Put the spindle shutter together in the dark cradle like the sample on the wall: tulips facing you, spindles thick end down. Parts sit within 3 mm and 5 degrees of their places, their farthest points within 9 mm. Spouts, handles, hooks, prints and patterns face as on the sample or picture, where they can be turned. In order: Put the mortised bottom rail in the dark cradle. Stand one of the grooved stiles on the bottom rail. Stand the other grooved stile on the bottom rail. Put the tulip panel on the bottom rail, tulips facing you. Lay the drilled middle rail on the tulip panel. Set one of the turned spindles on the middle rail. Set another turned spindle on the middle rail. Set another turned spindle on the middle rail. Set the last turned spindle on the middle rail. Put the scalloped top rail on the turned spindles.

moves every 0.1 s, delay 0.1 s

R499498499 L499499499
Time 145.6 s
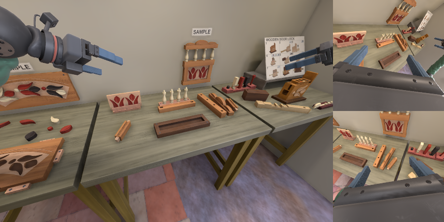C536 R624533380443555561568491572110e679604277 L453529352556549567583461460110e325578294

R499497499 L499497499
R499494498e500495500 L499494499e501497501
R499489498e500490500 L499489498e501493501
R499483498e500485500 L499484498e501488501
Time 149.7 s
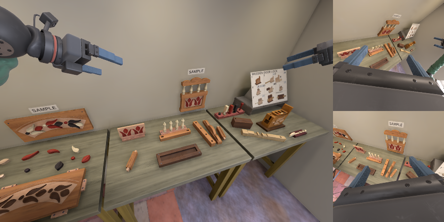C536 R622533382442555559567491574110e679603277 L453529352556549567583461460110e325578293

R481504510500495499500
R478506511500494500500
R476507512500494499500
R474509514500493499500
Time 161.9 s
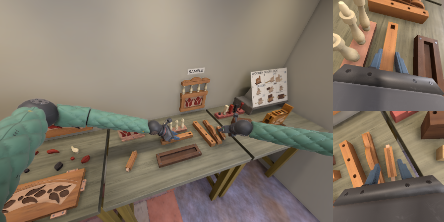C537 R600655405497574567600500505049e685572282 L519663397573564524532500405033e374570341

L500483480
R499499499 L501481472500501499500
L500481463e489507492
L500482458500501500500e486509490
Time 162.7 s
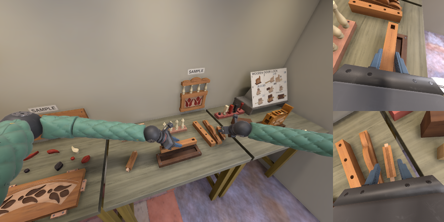C536 R600657406497575566600500504049e685574283 L519651371573564524531500405033e362579332

L500503477
L500507486500501499500
L500508493
L499507498
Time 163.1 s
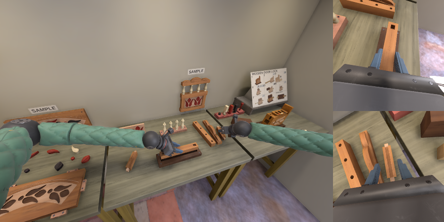C536 R600657406497575566600500504049e685574283 L520653363574564523529500404033e359585329

hold
hold
hold
L500500498502500501500
L499502498505499504500
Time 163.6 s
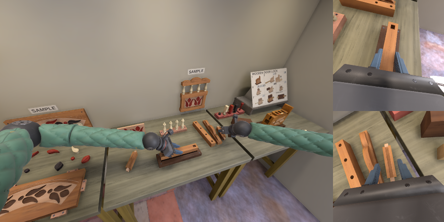C536 R600657406497575566600500504049e685574283 L520654363574564523529500404033e359586328

L499503498507499505500e506508502
L499504498506499504500
L500503498504499502500
L501502497
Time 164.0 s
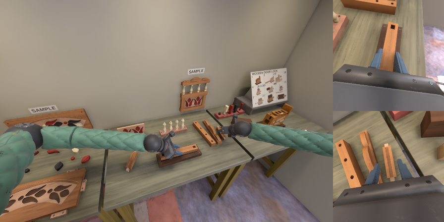C536 R600657406497575566600500504049e685574283 L520656363570566528530509405033e360590328

L501501497500500500500
L501502498498501500500
L500504499496500499500
L500504499495499498500
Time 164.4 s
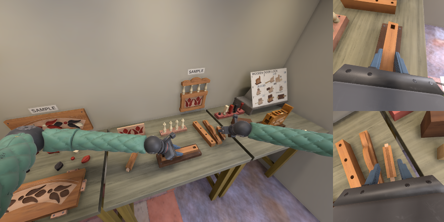C536 R600657406497575566600500504049e685574283 L520657363570566529530510405033e361592328

L499504499495500498500
L499504499495500498500
L498503499497500497500
L498503499498500497500
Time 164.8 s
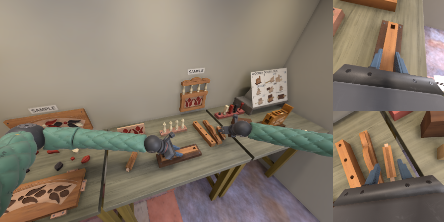C537 R600657405497575566600500504049e685574283 L520660363572566524530502405033e361591328

L498502499e503497503
L499502499
hold
hold
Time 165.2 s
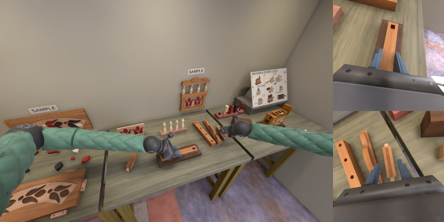C536 R600657406497575566600500504049e685574283 L520661363573564523530500405033e360591328

R499505501 L500500499500499501515
R499512503 L500499499
R499517505
R500517505 L499497499500500500500
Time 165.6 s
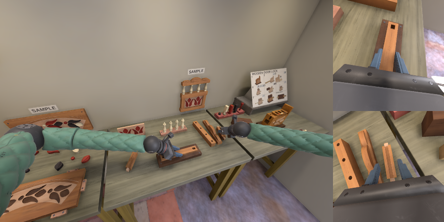C536 R600660406497575566600500504049e684575284 L520661363573564523530500405043e360591328

R500512504e494507512 L496491498
R499507502501501499460 L492483497
R499501500501501500460 L484475495
R499500498500500500460 L476470493e482469494
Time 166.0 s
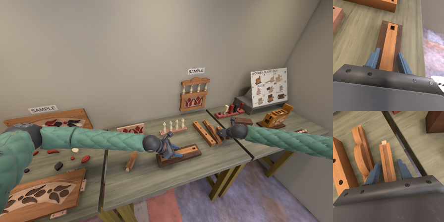C537 R600666409498574567600499504049e682577287 L518658363573564523530500405048e359588327

R500498499500500500460 L467468492e475462489
R499498499500500500472 L459467492e469456483
L454469491e466456477
R499497499 L452469490e466453473
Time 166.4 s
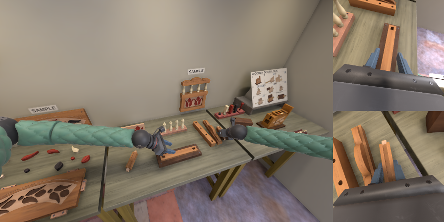C536 R601666409498574567600500503027e683577287 L503643360573564523530500405048e343570318

R499491499 L452472489e467453470
R498482498e498498504 L451472491e470453467
R495474496497502500500e499499503 L450473491e472454464
R491469494494505500500e498498508 L450475490e473459462
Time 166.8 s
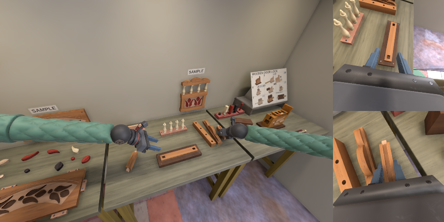C536 R601663408498574567600500503027e683576286 L485633357573564524530500405048e332557306

R486468491490508500500 L452475491
R481472487487511501500 L456477491
R475477484486512502500 L465482493500501500500
R472479483485512502500 L475486494
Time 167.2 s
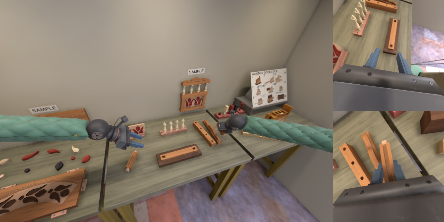C536 R595651405504583556600500493027e682575290 L466623353573564524530500405048e319544287

R470484482485512503500 L484491496e493500485
R468487481485513503500 L491494498
R466489480485513504500e480508534 L496497498
R465491480485513504500 L498498498
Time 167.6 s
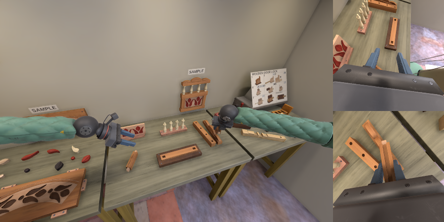C536 R584644398509593536597501475027e677577301 L458619352573564523530500404048e315544277

R464492479485513505500
R463493479485513506500
R464494479486512507500
R463494479487512508500
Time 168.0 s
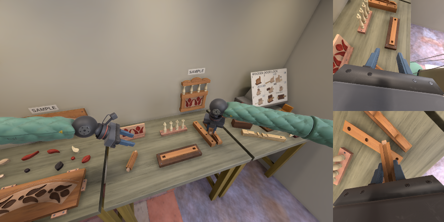C536 R569642390507599514590500457027e670580311 L458619352573564523530500404048e315544276

R463493479487513508500e483509521
R464493480487513509500
R463492481488512509500
R463493481488512510500
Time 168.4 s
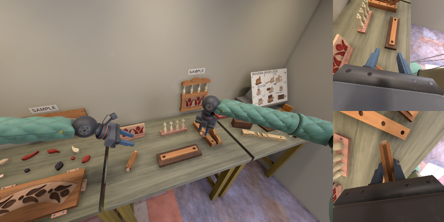C536 R554639381496600495581501441027e664584319 L458619352573564523530500404048e315544276

R463493480488512510500
R463492481489513511500
R462492481490513512500
R462492481490513512500
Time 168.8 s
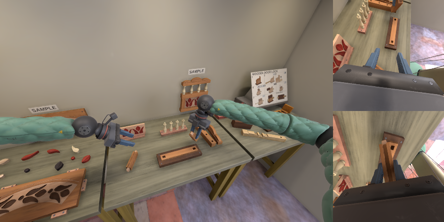C536 R538637373479596480569500427027e660589323 L458619351573564523530500404048e315544276

R463492482491512512500e491512505
R461492482491512513500
R462492483492512514500
R462494483493513514500
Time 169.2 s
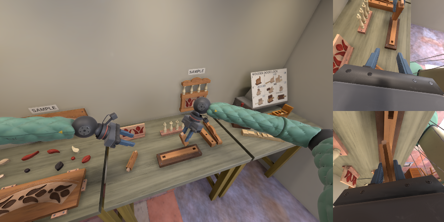C536 R520634365456586473552500415027e656596324 L458619352573564523530500404048e315544276

R462495483494513514500
R462497484494512514500
R464502485495511512500
R468507486496509510500
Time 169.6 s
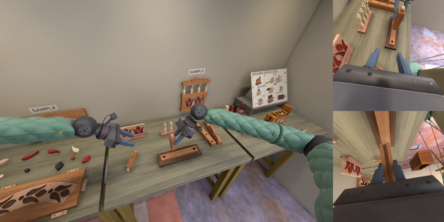C536 R506632359438574475538500408027e655601323 L458619352573564523530500404048e315544276

R477512488498505506500
R486515492499502503500
R494513496
R499509498
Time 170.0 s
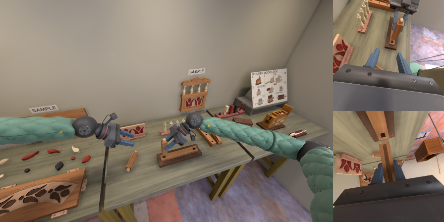C536 R495638355429567477530499405027e651610322 L458619352573564523530500404048e315544276

R500504499
hold
hold
hold
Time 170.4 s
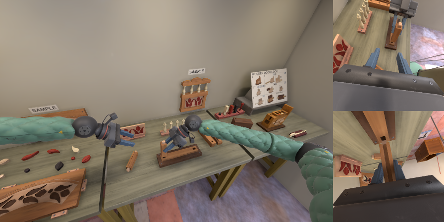C536 R495640355429567477530499405027e651610322 L458619352573564523530500404048e315544276

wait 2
R502499499 L503499499
hold
R502499499
hold
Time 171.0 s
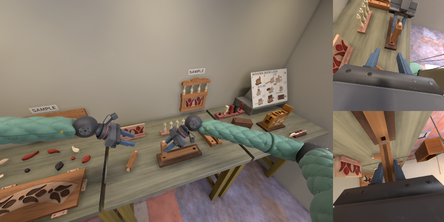C536 R495640355429567477530499405027e651610321 L458619352573564523530500404048e316544277

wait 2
R500499500
R501501500500501501500
R501502500
R501503500
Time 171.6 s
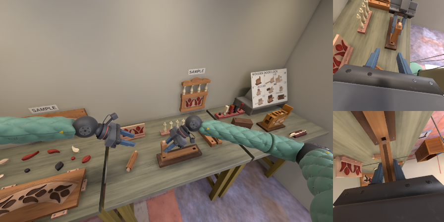C536 R495641355429566478529500404027e652611321 L458619352573564523530500404048e316544277

R500504499
R500505499
R500505499
R501505499
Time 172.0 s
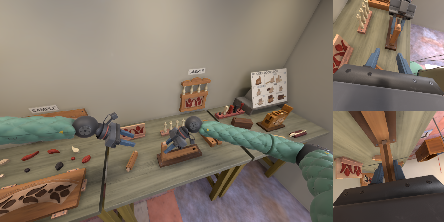C536 R495643355429566478529500404027e651611320 L458619352573564523530500404048e316544277

R501505499
R501505499
R500505499
R500506499
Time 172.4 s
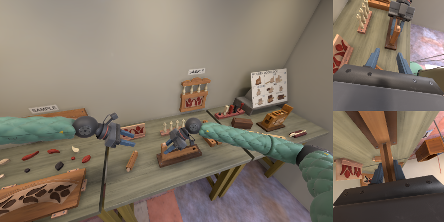C536 R495645355428566478529500404027e651612320 L458619352573564523530500404048e316544277

R500506499
R501506499
R500508499
R500509499e497502503
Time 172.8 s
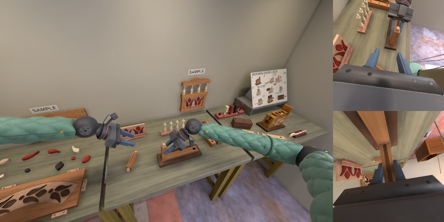C536 R495646356428566478529500404027e651613320 L458619352573564523530500404048e316544278

R500509499501500499500
hold
R500499499
hold
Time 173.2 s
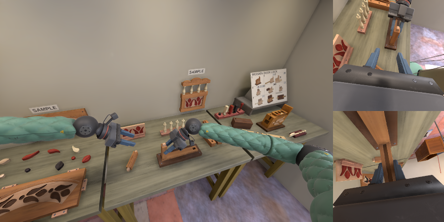C536 R495646356428566478529500404027e651612321 L458619352573564523530500404048e316544278

R500499499500500500500
hold
hold
hold
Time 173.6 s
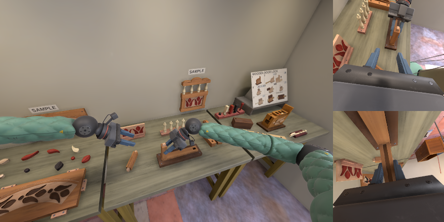C536 R495646355428566478529500404027e651612320 L458619352573564523530500404048e316544277

R500500499501500499515 L495499503
L489499508
L479499514
R501498499 L472500519
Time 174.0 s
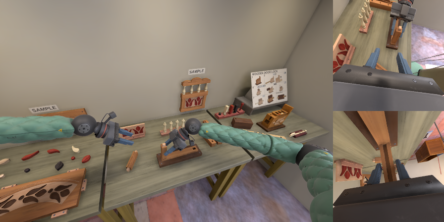C536 R495646355429567478529500404042e651612320 L453619355573564523530500404048e314546274

R503491499 L465499524
R505483500 L461499527e495511489
R507474501 L462498527e497508493
R508469501 L466499525e498507496
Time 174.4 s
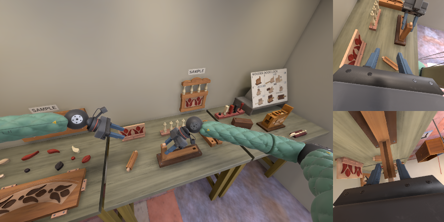C536 R497642356429567478529500404042e652610320 L440619365573564523529500404048e312550269

R503474500500499499500 L475499519
R497482498501498498506 L482498514
R490490496502496495500 L488498509
R487497493504494491500 L493499505
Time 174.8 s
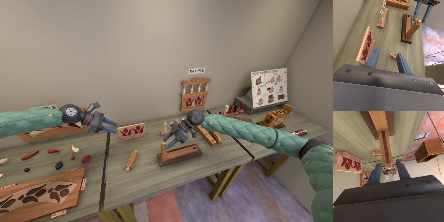C536 R496632355432570477532500405048e651605325 L429618373573564523529500404048e311551266

R485501493505492487500 L497499501
R485503493506490486500
R485505493507489485500
R486506493508489485500
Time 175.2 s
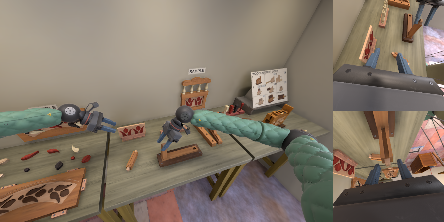C536 R490633353447581476543501410048e642604334 L428619373573564523530500404048e311551265

R486506494508490485500
R487506495508490486500
R486506495509489486500
R486506495510489486500
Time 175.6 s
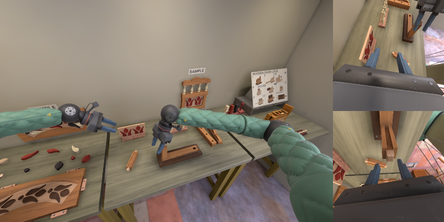C536 R484636351470593480556500417048e627601346 L428618373573564523530500404048e311551265

R486506495511490487500
R487506495511490487500
R487506496511490488500
R486506497512489488500
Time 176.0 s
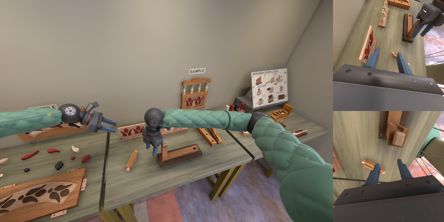C536 R478640349493599493569500428048e607595359 L428618373573564523530500404048e311551265

R485505497513489488500
R485505497513489489500e456486516
R486505497513490490500e459484514
R485505497514490490500e458486513
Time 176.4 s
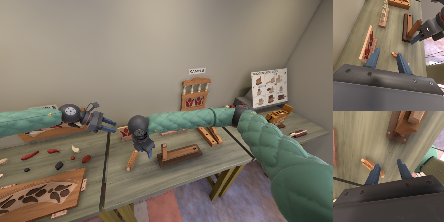C537 R471643348509599512580500440048e590590366 L429619373573564523530500404048e312551265

R485506497514490491500
R485505498514489491500e457477512
R485505498514489492500e454465512
R484504499515490492500e453466510
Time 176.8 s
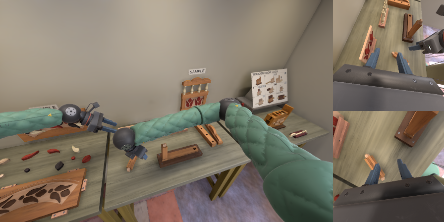C537 R465646348517593531588500452048e577584369 L429619373573564523530500404048e312551265

R484505498515490493500e452466507
R484506498515489494500e450466504
R483506499515489494500
R484507499515490495500
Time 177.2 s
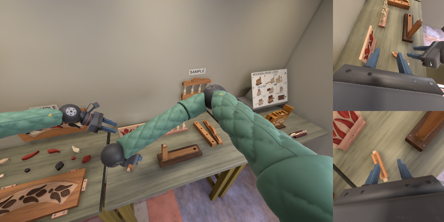C536 R458649348520582554594500466048e557569373 L429619373573564523530500404048e312551265

R485508499515490496500
R486509500514491496500
R488510500511493497500
R490511501508495498500
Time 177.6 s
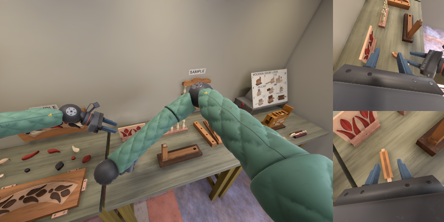C536 R451653348516568572598499479048e541565372 L429619373573564523530500404048e312551266

R494510501504497499500
R498508501
hold
hold
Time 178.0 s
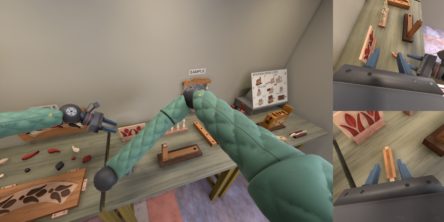C536 R449658349514564576598499482048e535567370 L429619373573564523530500404048e312551266

R501499499
hold
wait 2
R501505501500500501500e499501500 L504501506500500501482
R502512504 L508505514499500503500
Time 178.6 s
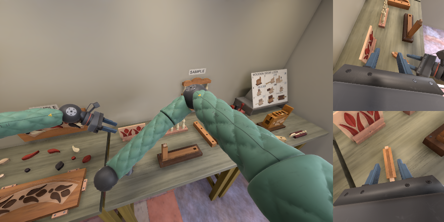C536 R449658349514564576598499482048e534567370 L429619374573564523530500404048e313551267

R502516506 L513511525498500507500
R503515506 L515515534497500511500
R502512504 L518518538496500514500
R502507502500500500460 L518518539496500515500e535482561
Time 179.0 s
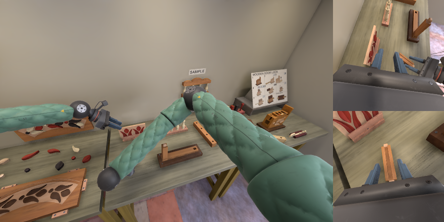C536 R450664351514564576598500482048e535570370 L433624383567571521529500404030e318548280

R501502500500500500460 L516518534496499513500
R500499499500500500460 L514516529497499511500
R500498498500500500460 L511515522498500509500
R500498499500500500472 L509513516499500507500
